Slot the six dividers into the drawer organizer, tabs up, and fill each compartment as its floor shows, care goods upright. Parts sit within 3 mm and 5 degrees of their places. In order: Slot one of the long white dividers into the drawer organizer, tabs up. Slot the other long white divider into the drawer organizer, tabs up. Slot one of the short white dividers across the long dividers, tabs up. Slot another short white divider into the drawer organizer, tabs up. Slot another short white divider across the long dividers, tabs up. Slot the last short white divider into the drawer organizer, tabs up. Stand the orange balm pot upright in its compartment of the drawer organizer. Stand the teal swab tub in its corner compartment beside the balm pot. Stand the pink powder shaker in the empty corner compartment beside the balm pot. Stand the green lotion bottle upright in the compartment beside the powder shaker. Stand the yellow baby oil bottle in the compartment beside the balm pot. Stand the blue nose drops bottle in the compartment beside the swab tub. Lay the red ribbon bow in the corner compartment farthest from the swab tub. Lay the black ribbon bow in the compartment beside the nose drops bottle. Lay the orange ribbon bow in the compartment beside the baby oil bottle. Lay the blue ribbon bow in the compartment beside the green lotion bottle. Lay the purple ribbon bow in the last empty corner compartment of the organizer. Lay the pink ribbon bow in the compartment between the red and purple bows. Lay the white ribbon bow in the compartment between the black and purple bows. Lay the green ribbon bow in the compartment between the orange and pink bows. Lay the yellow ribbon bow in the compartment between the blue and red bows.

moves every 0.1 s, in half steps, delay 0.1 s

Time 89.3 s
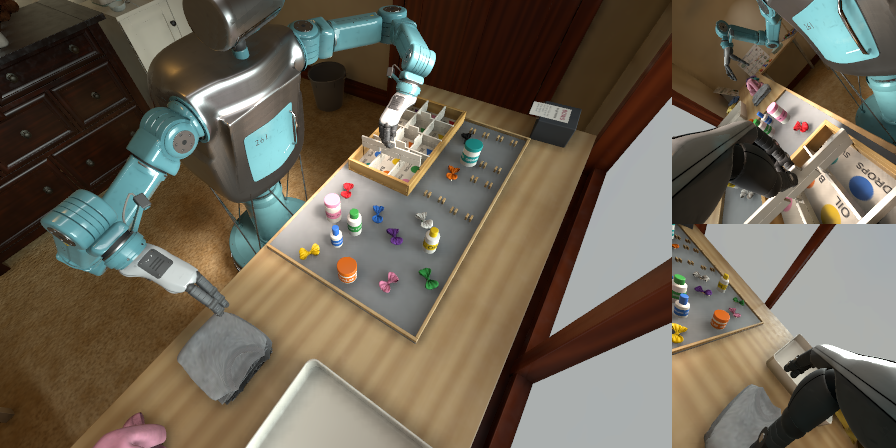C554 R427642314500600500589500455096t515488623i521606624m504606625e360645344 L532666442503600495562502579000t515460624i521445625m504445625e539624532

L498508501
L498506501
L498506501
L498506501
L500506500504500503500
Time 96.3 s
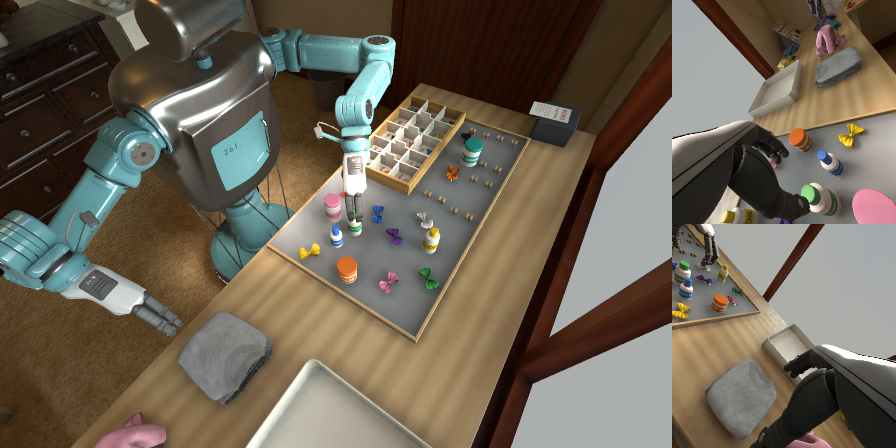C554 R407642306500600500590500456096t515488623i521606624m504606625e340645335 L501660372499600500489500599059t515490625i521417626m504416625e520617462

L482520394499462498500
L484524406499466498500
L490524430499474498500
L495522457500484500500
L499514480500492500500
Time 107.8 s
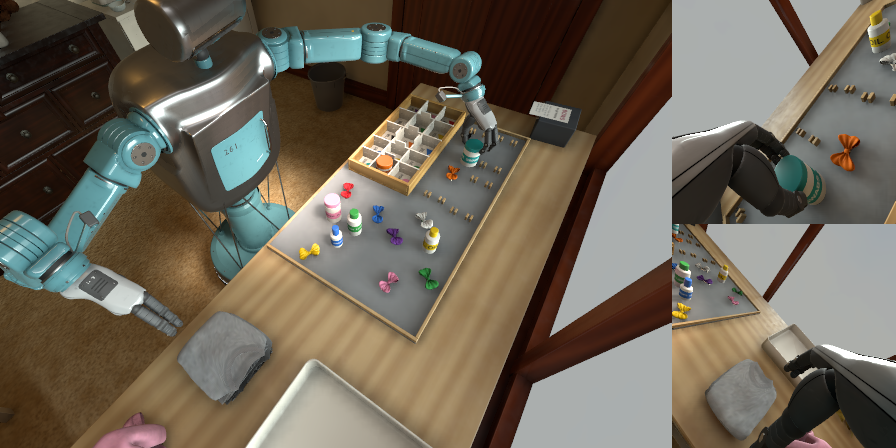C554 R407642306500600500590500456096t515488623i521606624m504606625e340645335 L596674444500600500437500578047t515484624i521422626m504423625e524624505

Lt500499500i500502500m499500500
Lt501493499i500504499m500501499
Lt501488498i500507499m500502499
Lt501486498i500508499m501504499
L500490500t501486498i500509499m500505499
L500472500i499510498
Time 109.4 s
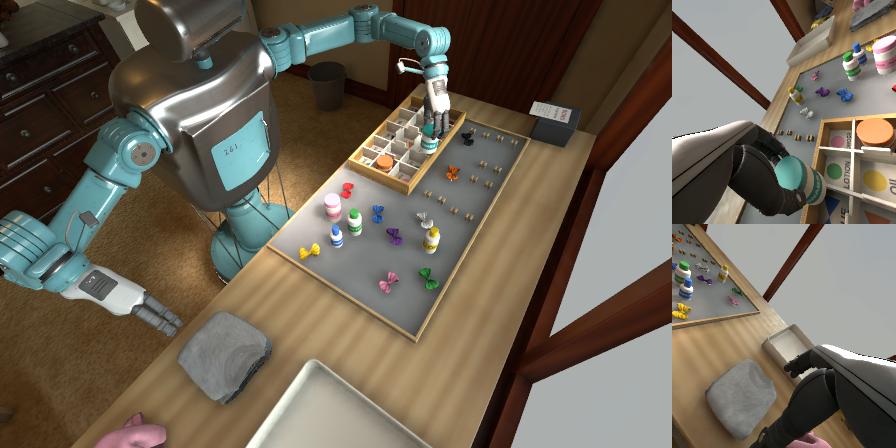C554 R407642306500600500590500456096t515488623i521606624m504606625e340645335 L555658444501600500483500599044t515483624i521424625m504424625e515618529

L383492501501544502500
L383494501501544502500
L385498500499544503500e490492515
L389506500499542503500
L409514499499534503500
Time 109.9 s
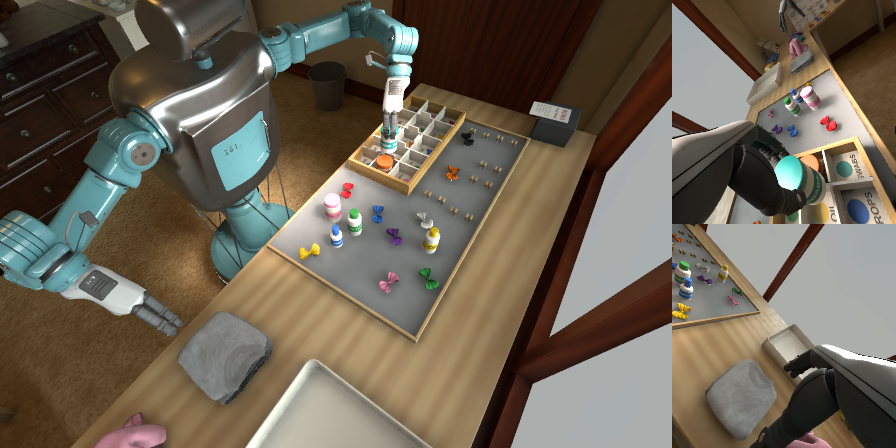C554 R407642306500600500590500456096t515488623i521606624m504606625e340645335 L525656445501600500522500598044t515483624i521424625m504424625e511617535

L441522500501522502500
L470520500501512502500
L488512499
hold
hold
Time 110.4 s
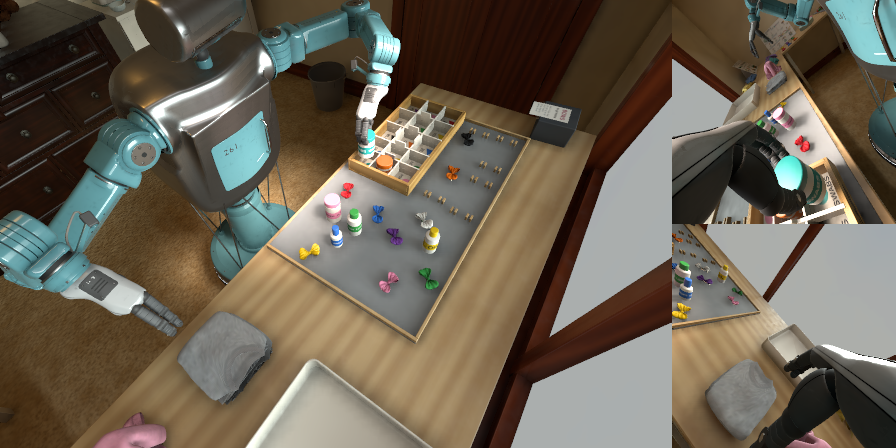C554 R407642306500600500590500456096t515488623i521606624m504606625e340645335 L514660445500600500536500593044t515483624i521424625m504424625e511618536

L500500500
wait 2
L500518500
L502536499
L502548499
L500548500
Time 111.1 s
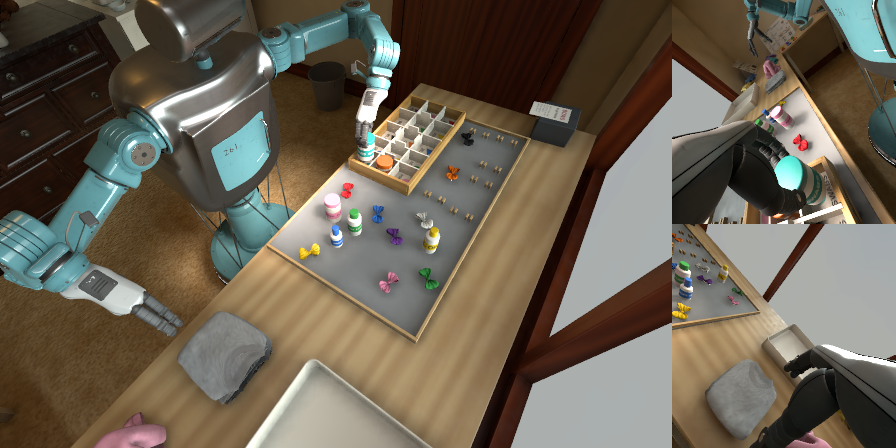C554 R407642306500600500590500456096t515488623i521606624m504606625e340645335 L514665445500600500536500593044t515483624i521424625m504424625e511620536

L498540501
L500526500
L500512500
L500504500
hold
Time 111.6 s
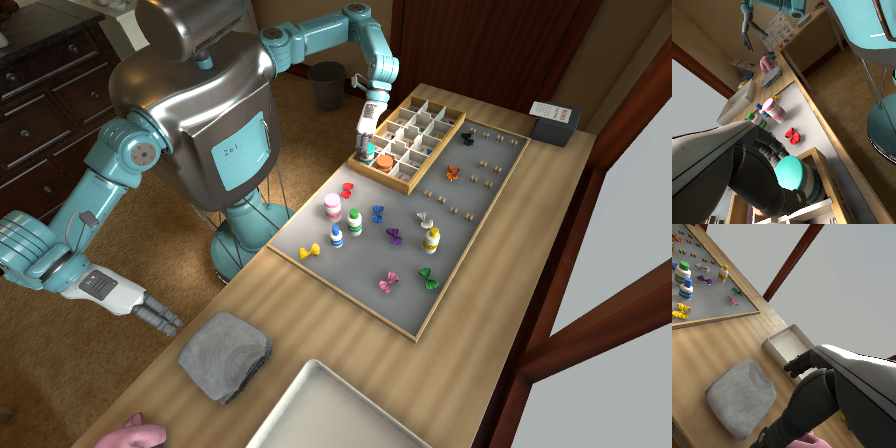C554 R407642306500600500590500456096t515488623i521606624m504606625e340645335 L514672445500600500536500593044t515483624i521424625m504424625e511621536

hold
L500502500t500493499i500504500m500502500
Lt500499500i500501500m500501500
Lt500501500i500499500m500499500
Lt500502500i500498500m500498500
Lt500502500i500498500m500497500
L500498500t500502500i500497500m500497500
L500484500t500505500i500495500m500496500
L498468496t500504500i500497500
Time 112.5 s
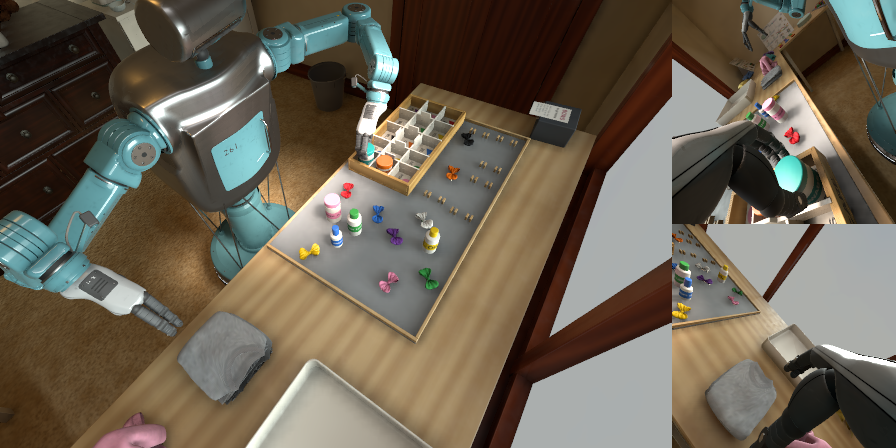C554 R407642306500600500590500456096t515488623i521606624m504606625e340645335 L514672445500600500536500593051t515486624i521420625m504420625e511621536

L487458475i500498500
L472456447m501499500
L461464421e541492433
L453474407
L448482401m500499500
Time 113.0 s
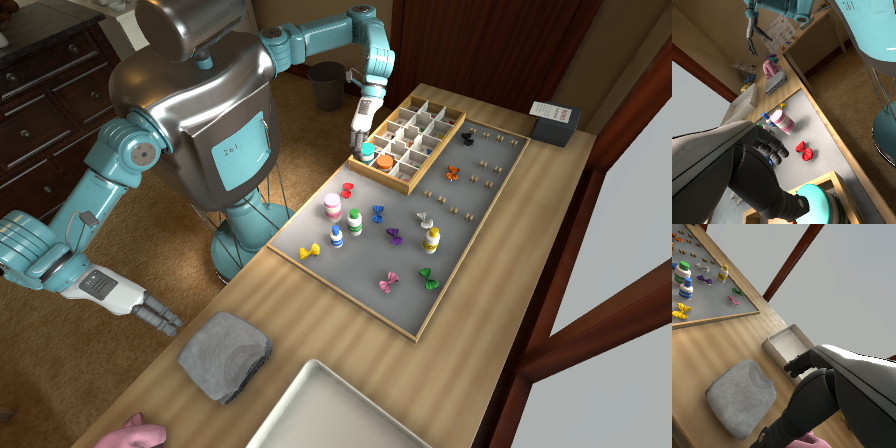C554 R407642306500600500590500456096t515488623i521606624m504606625e340645335 L507662432500600501536499593057t515490624i521417625m504417625e519619522

L447484399
L447486399
L448488401e519488390
L450492406e510488395
L456498417e503492408
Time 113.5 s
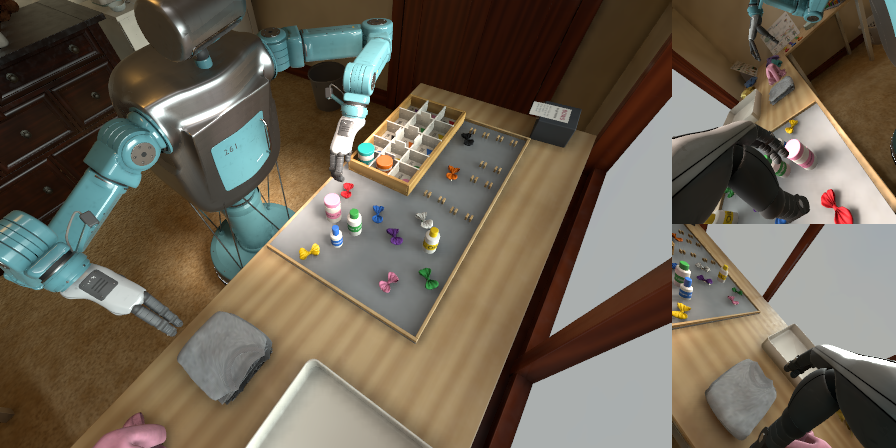C554 R407642306500600500590500456096t515488623i521606624m504606625e340645335 L494659406500600501536499593058t515490624i521417625m504417625e525618493

L468506440
L480512463
L492508484
L497504495
hold
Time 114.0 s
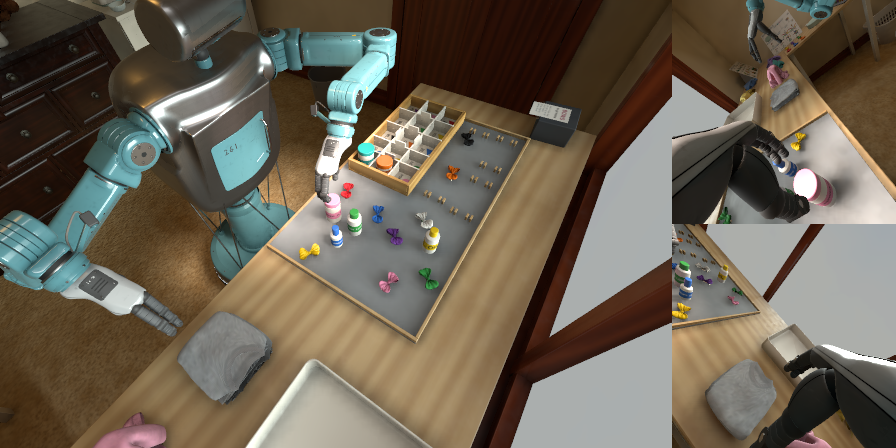C554 R407642306500600500590500456096t515488623i521606624m504606625e340645335 L487660395500600501536499593058t515490624i521417625m504417625e525618482

hold
L501500502
hold
hold
hold
L500516500t500498500i500501500
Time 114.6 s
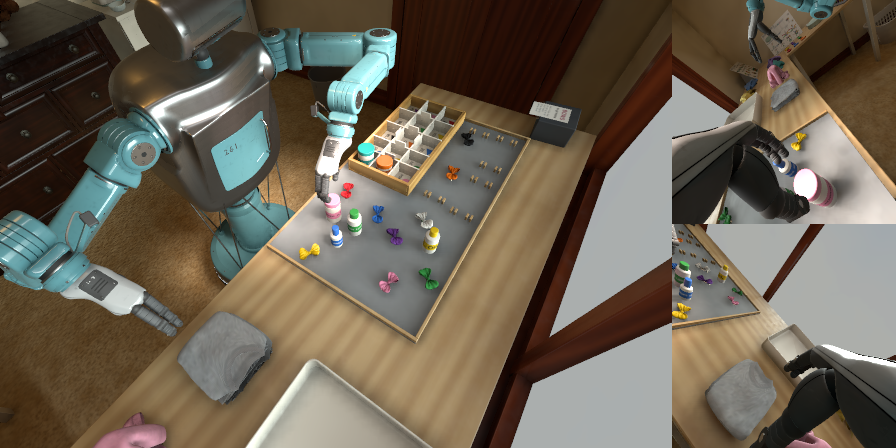C554 R407642306500600500590500456096t515488623i521606624m504606625e340645335 L487660395500600500536500593058t515490624i521417625m504417625e525618483

L500532500t501494500i500504500m500502500
L500544500t500498500i500501500m500501500
L500548500t500494500i500504500m500503500
L500540500t500501500i501500500m500502500
L500528500t500501500i501500500
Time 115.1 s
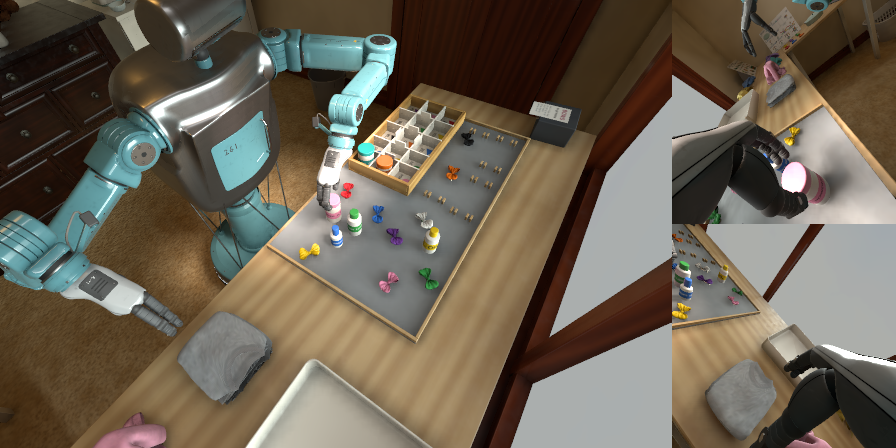C554 R407642306500600500590500456096t515488623i521606624m504606625e340645335 L487670395500600500536500593050t515485624i521421625m504419625e525624483

L500514500i500499500
L500506500
hold
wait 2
Lt500495500i500505500m500505500
hold
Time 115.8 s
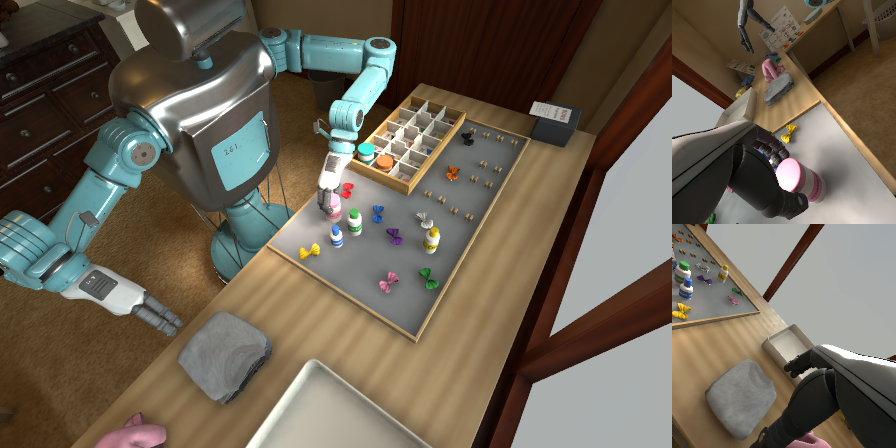C554 R407642306500600500590500456096t515488623i521606624m504606625e340645335 L487672395500600500536500593050t515486624i521421625m504421625e525625483

Lt500495500i500505500m500505500
Lt500496500i500505500m500505500
Lt500496500i500505500m500505500
Lt500496500i500505500m500505500
Lt500498500i500501500m499500500
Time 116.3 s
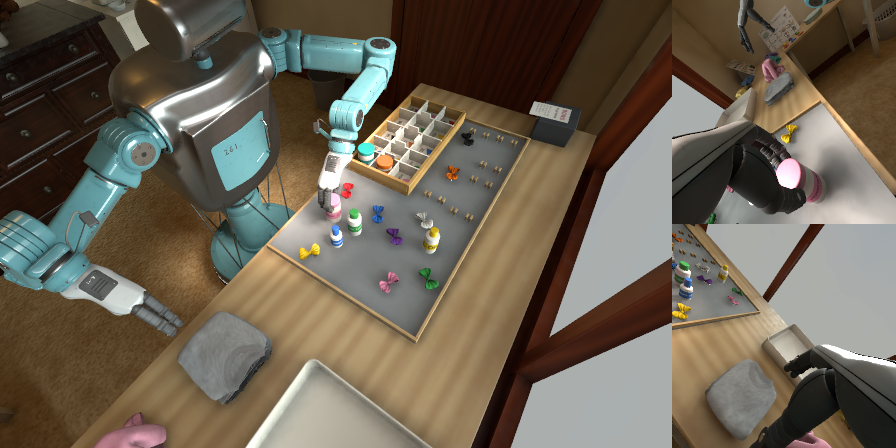C554 R407642306500600500590500456096t515488623i521606624m504606625e340645335 L487672395500600500536500593039t515482625i521427626m504428625e525625483

Lt501493499i500504499m500501500
Lt501487498i500507499m500502499
Lt501486497i499508498m500504499
L500490500t501485497i499510498m500506498
L500472500t501486497
L517458511
L549456528e505474543
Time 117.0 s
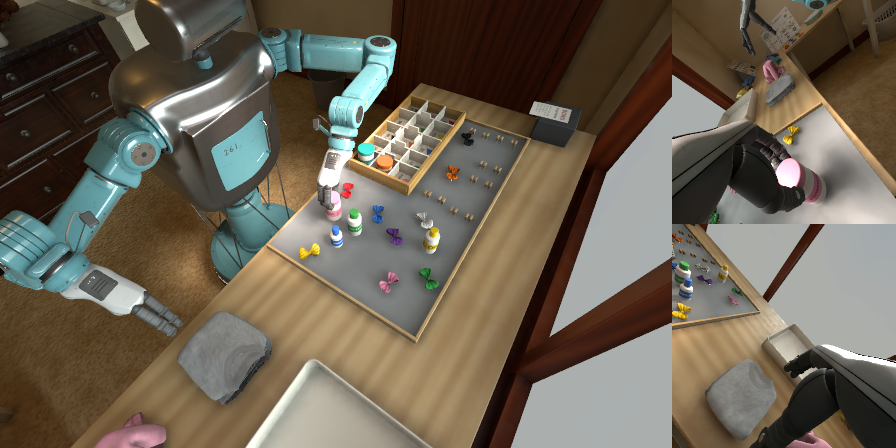C554 R407642306500600500590500456096t515488623i521606624m504606625e340645335 L489667395500600500536500593036t515479624i521428625m504428625e525623484

L578462545e503478566
L593470552e500488572
L600476556e497494567
L600480556e494496562
L600480556
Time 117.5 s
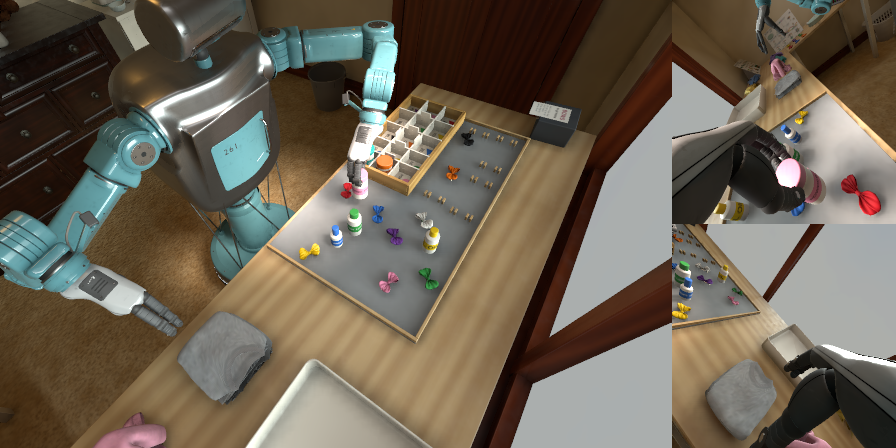C554 R407642306500600500590500456096t515488623i521606624m504606625e340645335 L512660409500600500536500593036t515479624i521428625m504428625e525619501

L598482557
L598486557
L594492554
L579498546
L555506532
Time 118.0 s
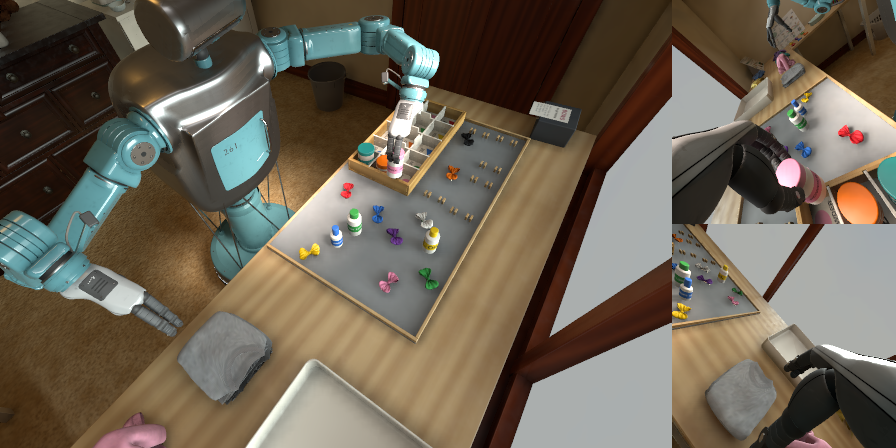C554 R407642306500600500590500456096t515488623i521606624m504606625e340645335 L537657423500600500536500593036t515479624i521428625m504428625e523620509

L532510517
hold
hold
hold
hold
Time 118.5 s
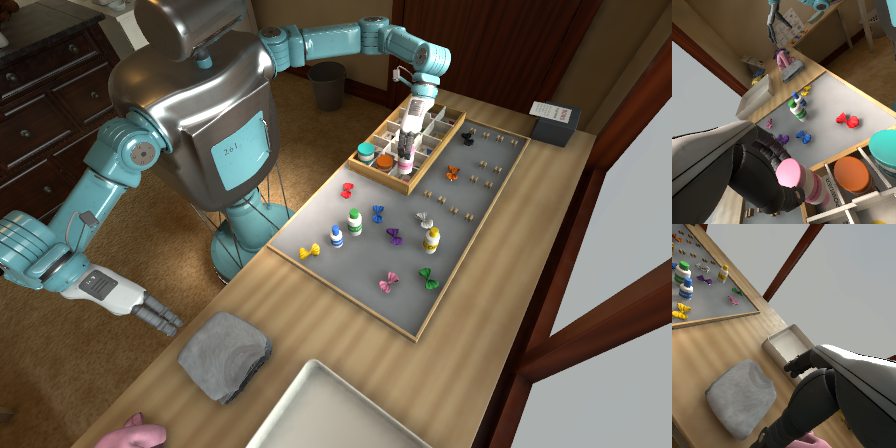C554 R407642306500600500590500456096t515488623i521606624m504606625e340645335 L541658425500600500536500593036t515479624i521428625m504428625e523621510

L500500500
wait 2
L502518499e499500503
L502536499t500486497m501505499
L500548500
L500548500
L500538500
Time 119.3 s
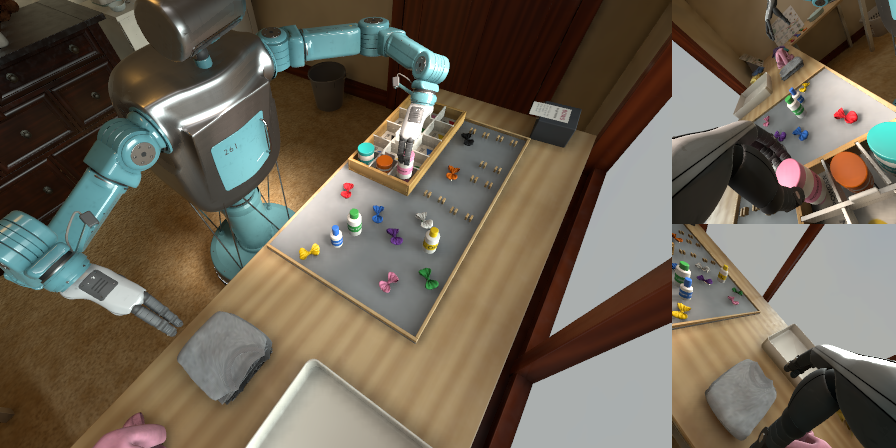C554 R407642306500600500590500456096t515488623i521606624m504606625e340645335 L541666425500600500536500593036t514479624i521428625m504428625e523623510

L500526500
L500514500
hold
hold
L500500500t501490498i500507498m500504499
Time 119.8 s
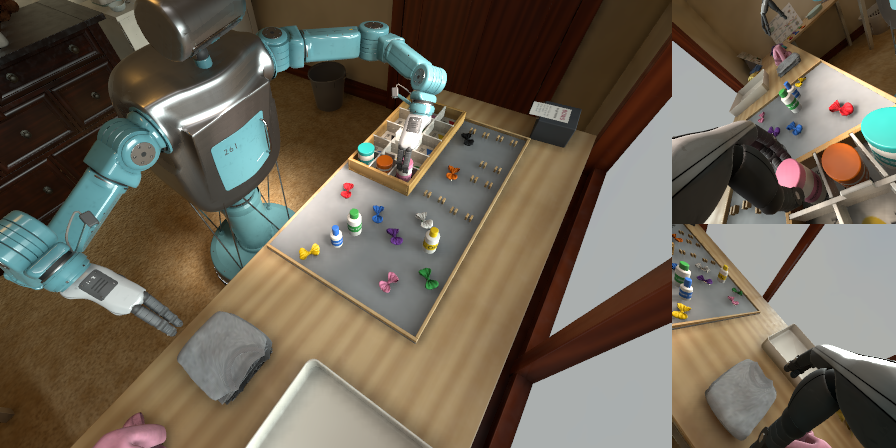C554 R407642306500600500590500456096t515488623i521606624m504606625e340645335 L541671425500600500536500593037t514480624i521428625m504428625e522625510

L499502498t500497500i500503500m500501500
Lt500501500i500499500m500499500
L500500500t500501500i500498500m500498500
Lt500501500i500497500m500498500
L500498500t500502500i500497500m500497500
L500484500t500505500i500495500m500495500
L496468497t501504500
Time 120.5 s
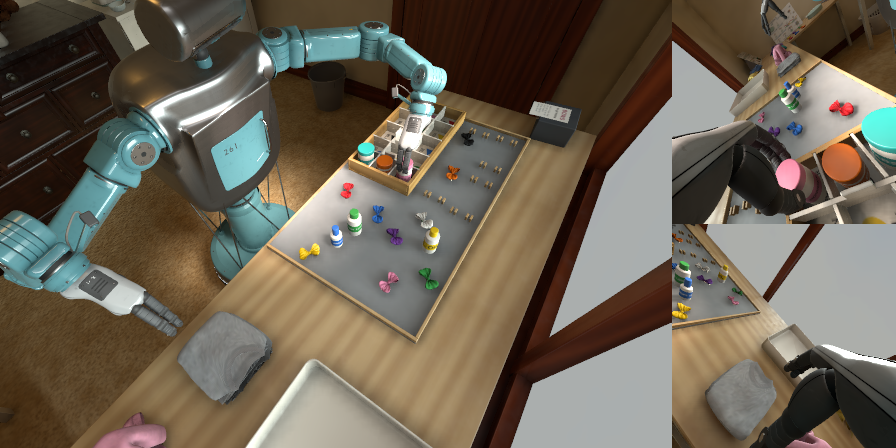C554 R407642306500600500590500456096t515488623i521606624m504606625e340645335 L541669425500600500536500593045t514484624i521424625m504424625e522624510

L479458477t501502500
L458458454e508480473
L441464432e510480459
L431476421e510486447
L424482416e509490436
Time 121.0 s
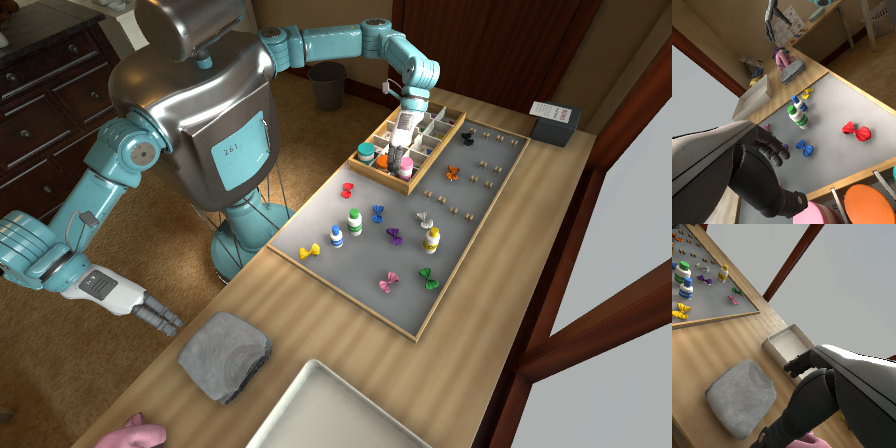C554 R407642306500600500590500456096t515488623i521606624m504606625e340645335 L529660412500600500536500593049t515486624i521421625m504421625e524620502

L423486414e506490431
L423486414e503488424
L424490416e499488421
L428494420e495490426
L437498427e491494432
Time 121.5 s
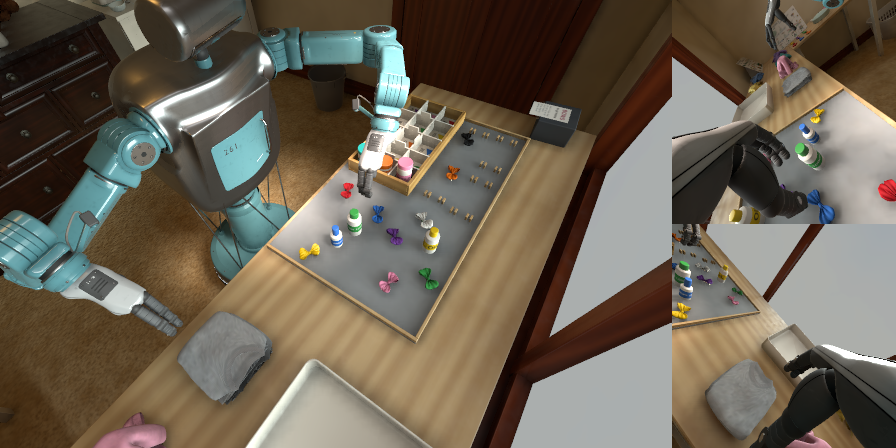C554 R407642306500600500590500456096t515488623i521606624m504606625e340645335 L509657390500600501536499593049t515486624i521421625m504421625e525617482

L454506447e491498448
L471512468
L488510486
hold
hold
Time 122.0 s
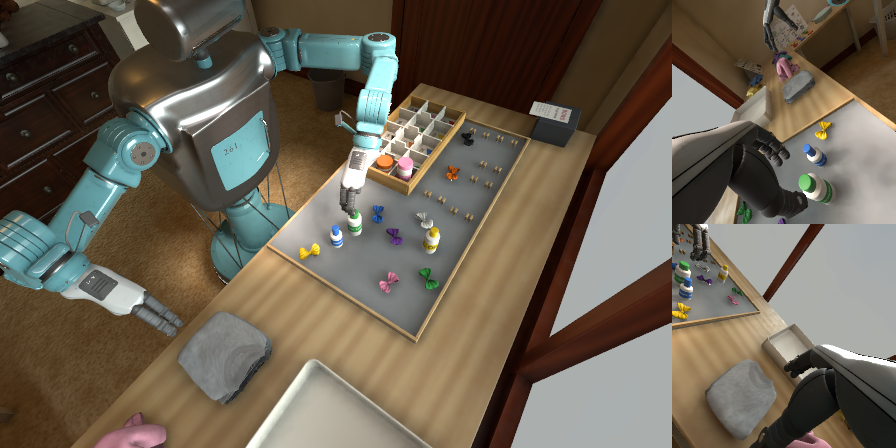C554 R407642306500600500590500456096t515488623i521606624m504606625e340645335 L502659382500600500536500593049t515486624i521421625m504421625e523617474

L500500500
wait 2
L500516500t500494500i500505500m500505500
L499532498
L499544498t500494500i500505500m500505500
L499546498t500495500i500505500m500505500
